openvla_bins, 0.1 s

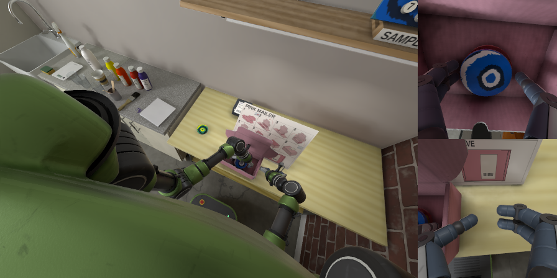R 371 186 842, 32 -7 95, 90 35 -28, 28, tips 0 -23 129, 12 22 131, -12 22 130. L 208 149 924, 5 40 91, 86 45 -24, 93, tips 0 56 145, 12 -54 147, -12 -55 146. Base. Camera 916, 0 -46 -89

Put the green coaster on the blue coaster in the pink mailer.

128 128 128 128 128 128 57 128 128 128 128 128 128 128 128 128 128 124 120 128 128 128 190 128 128 128 128 128 128 128 128 128 128 128 128
